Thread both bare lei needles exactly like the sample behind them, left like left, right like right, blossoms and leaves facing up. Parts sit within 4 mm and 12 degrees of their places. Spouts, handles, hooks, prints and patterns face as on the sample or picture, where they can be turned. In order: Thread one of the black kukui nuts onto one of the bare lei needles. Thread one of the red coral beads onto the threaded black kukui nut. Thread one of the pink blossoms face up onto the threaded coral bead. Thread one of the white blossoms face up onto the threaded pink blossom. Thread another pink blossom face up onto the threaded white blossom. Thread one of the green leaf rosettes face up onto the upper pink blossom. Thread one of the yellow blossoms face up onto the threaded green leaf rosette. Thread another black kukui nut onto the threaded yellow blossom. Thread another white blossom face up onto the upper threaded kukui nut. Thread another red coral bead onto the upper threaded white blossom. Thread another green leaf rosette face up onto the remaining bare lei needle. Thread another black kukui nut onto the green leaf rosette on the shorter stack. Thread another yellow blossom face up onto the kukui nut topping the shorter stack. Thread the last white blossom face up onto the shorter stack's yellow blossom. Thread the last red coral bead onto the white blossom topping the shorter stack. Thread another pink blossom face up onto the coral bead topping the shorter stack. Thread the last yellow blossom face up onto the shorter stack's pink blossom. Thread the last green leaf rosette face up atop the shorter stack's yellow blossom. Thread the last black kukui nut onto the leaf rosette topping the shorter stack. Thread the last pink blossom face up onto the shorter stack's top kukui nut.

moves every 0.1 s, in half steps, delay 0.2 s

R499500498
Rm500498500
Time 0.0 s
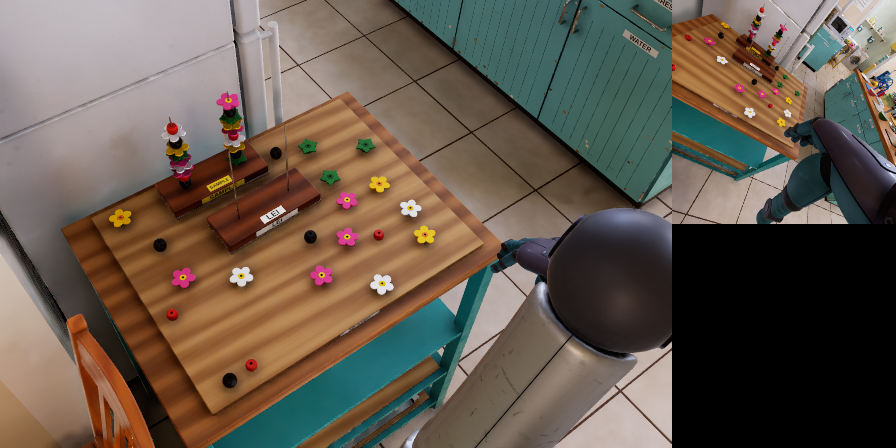C554 R576718380500600500451500587096t515488623i521606624m504606625r487607622l472604602e553601314

Ri498500500m500481499r500489501l500498501
Ri496500500m500456485r500458494l502476507
Ri495500500m502446462r502437467l506446496
Rm502461457r503451448l507440468
Ri498500500m502484471l505464455
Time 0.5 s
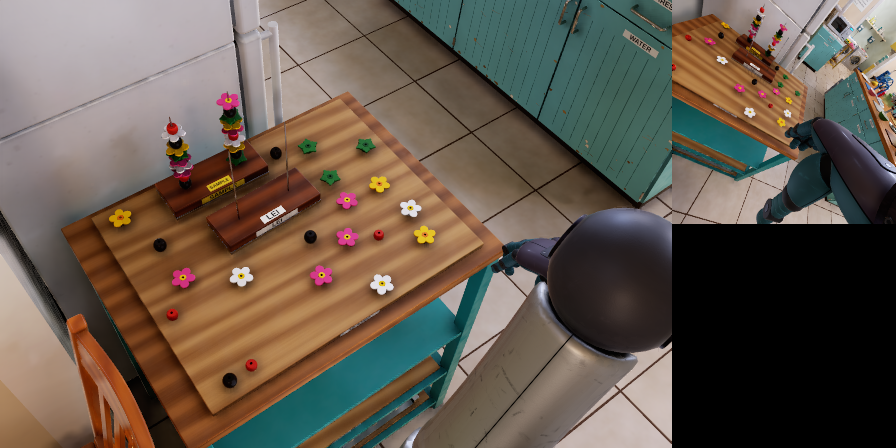C554 R576718380500600500451500587085t515488623i518605624m504570616r487574619l473587608e553601314

Rl501491466
Rm500499494l500501485
Rm500500495r500501495
Rl500500497 B502496501
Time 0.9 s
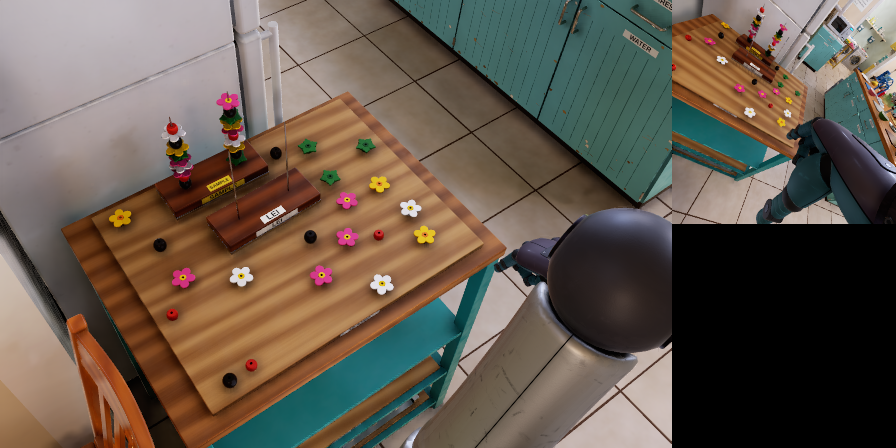C554 R576718380500600500451500587072t515488623i515605624m506543579r490539571l479538563e553601314

B506487505
B513473509
B519460513
B524451516
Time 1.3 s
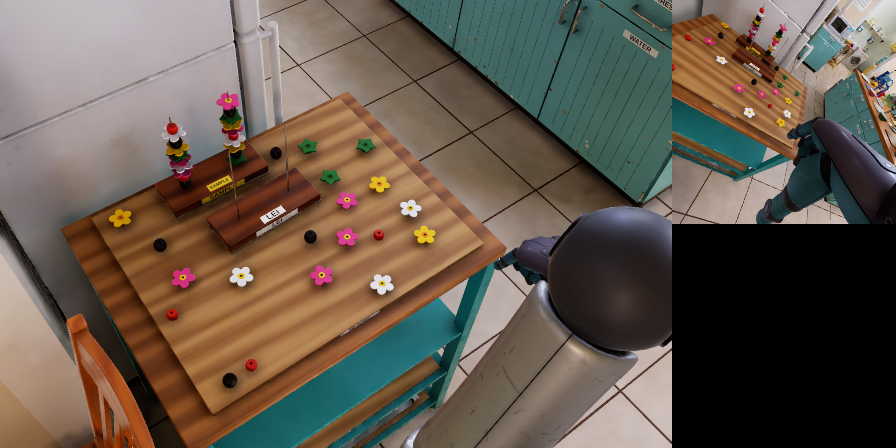C554 R576718383500600500451500587072t515488623i515606624m506544574r490540566l478539560e556601319

B527446518
B528445519
B526448518
B523454516
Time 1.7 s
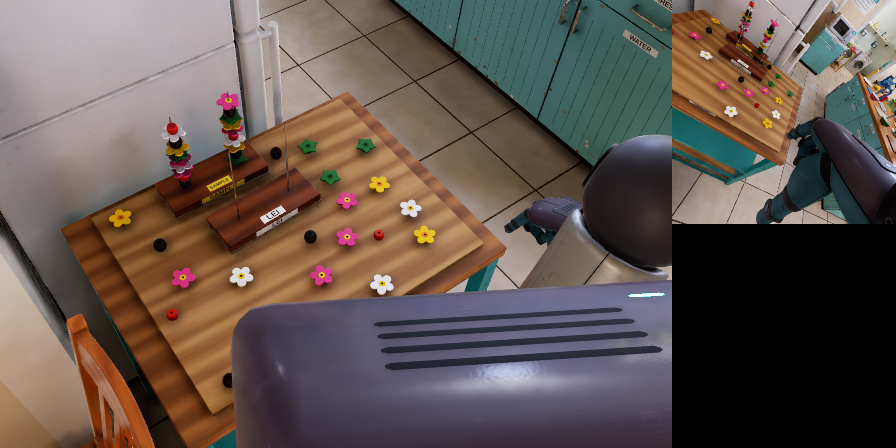C554 R585718405500600500446500584072t515488623i515606624m506544574r490540566l478539559e568601341

B518462513
B513473509
B506487505
hold
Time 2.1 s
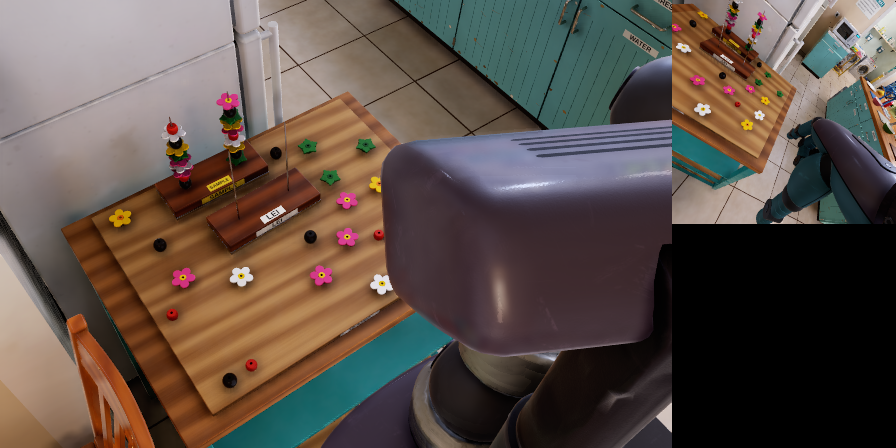C554 R591719425500600500443500582072t515488623i515606624m506544574r490540566l478539559e576601358

hold
hold
hold
hold
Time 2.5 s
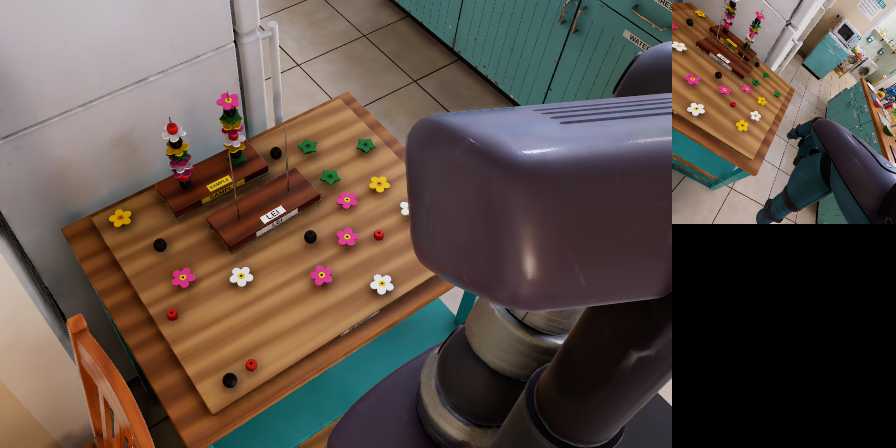C554 R591718426500600500442500582072t515488623i515606624m506544574r490540566l478539559e576601358

hold
R499498498
hold
hold
